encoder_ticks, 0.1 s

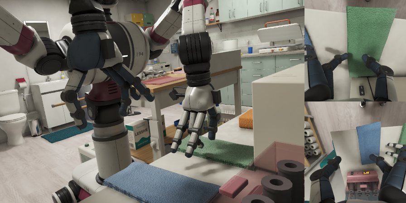R joints 148 48 45 102 -63 -78 -51, 551 -310 1002, 0 0 -100, 0 100 0, 72, tips 0 -46 145, 23 103 129, 0 44 147, -23 103 129. L joints 128 -11 42 72 -43 -60 -33, 588 -46 868, 0 7 -100, 0 100 7, 33, tips 0 26 145, 23 -101 131, 0 -24 147, -23 -101 131. Torso joints 152. Camera 936 -527 1103, -73 65 -20, 68 72 -12
3730,2599,2556,3209,1326,1164,1464,72,0,-46,145,23,103,129,0,44,147,-23,103,129,3505,1921,2528,2863,1555,1369,1672,33,0,26,145,23,-101,131,0,-24,147,-23,-101,131,152

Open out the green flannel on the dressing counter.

3730,2599,2556,3209,1326,1164,1465,72,0,-46,145,23,102,129,0,44,147,-23,102,129,3466,1959,2602,2863,1456,1327,1718,33,0,26,145,23,-104,128,0,-24,146,-23,-104,128,152
